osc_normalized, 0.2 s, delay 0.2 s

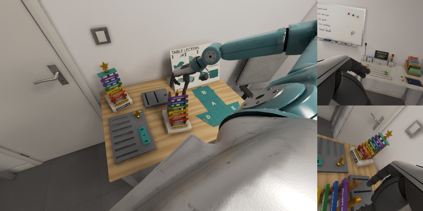R 374 -441 1054, 1 0 -100, 92 38 1, 38, tips 14 14 127, 19 84 128, 4 50 110. L 381 484 1344, 75 14 -64, 15 -99 -4, 96, tips 15 12 123, 21 -106 124, 4 -106 125. Base. Head -42 51. Camera 90 -51 1480, 47 -42 -77, -67 -75 0

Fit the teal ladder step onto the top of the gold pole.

[0.000, 0.000, 0.000, 0.000, 0.000, 0.000, -0.50, 0.000, 0.000, 0.000, 0.000, 0.000, 0.000, 0.000, 0.006, -0.023, 0.000, 0.000, 0.000, 0.000, 0.000, 0.000, -1.00, 0.000, 0.000, 0.000, 0.000, 0.000, 0.000, 0.000, 0.000, 0.000, 0.000, 0.000, 0.000, 0.000, 0.000]
